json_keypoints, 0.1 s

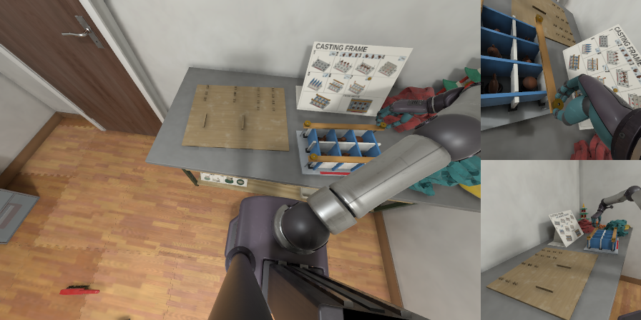R 533 -389 121, 0 0 -100, 51 86 0, 20, tips 14 29 124, 24 64 125, 6 64 125, -10 40 59, -21 40 53. Base. Camera 5 160 671, 44 6 -90, 14 -99 0
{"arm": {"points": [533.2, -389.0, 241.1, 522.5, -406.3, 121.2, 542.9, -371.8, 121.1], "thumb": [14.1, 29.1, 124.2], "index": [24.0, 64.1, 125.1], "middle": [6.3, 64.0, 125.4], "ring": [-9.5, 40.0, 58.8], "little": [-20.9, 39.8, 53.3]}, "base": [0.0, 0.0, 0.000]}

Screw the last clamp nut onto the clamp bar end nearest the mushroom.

{"arm": {"points": [531.5, -388.6, 241.2, 519.3, -394.4, 121.3, 542.2, -384.0, 121.1], "thumb": [16.4, 40.7, 121.2], "index": [23.1, 61.4, 124.3], "middle": [6.2, 57.8, 123.3], "ring": [-9.5, 40.5, 57.1], "little": [-20.6, 39.7, 52.7]}, "base": [0.0, 0.1, 0.000]}
